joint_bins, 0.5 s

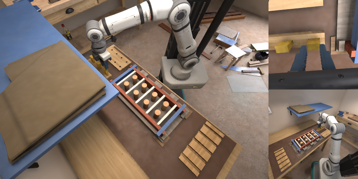R joints 77 23 79 0 77 -30, 183 -553 117, 0 -1 -100, 74 67 -1, 25. Torso joints 300. Base. Camera 671 -382 683, -49 0 -87, 2 100 -1

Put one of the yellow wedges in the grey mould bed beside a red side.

128 128 128 128 128 128 102 128 128 128 128
